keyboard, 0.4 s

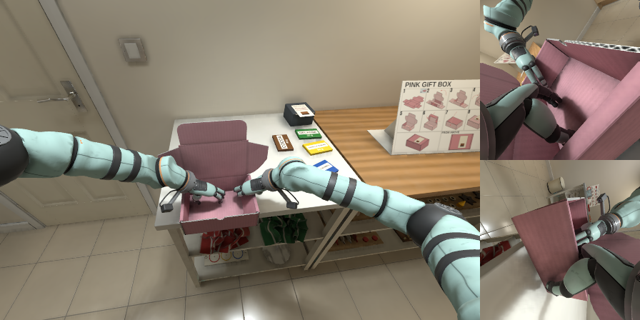R 34 523 406, -9 87 49, -99 -2 -15, 30, tips 13 21 104, 18 64 105, 4 63 105. L -96 536 377, -1 98 18, -99 2 -15, 57, tips 10 -7 104, 17 -76 105, 3 -76 105. Base. Head -8 38. Camera 1411, 1 68 73, 100 -1 0

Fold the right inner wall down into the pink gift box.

R> d2 r2 w1 q1 j2 x22 thumb 0 7 -2 index 0 -6 -1 middle 0 -6 -1 L> z5
